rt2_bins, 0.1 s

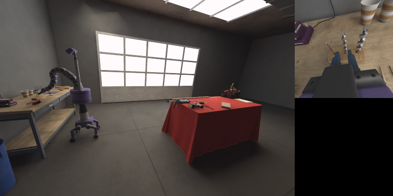R 656 -16 90, 84 6 -54, 7 -100 -1, 26. Base. Camera -592 2278 624, -34 -90 -28, -94 34 5

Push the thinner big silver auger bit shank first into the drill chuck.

0 128 128 128 128 128 128 185 128 128 128
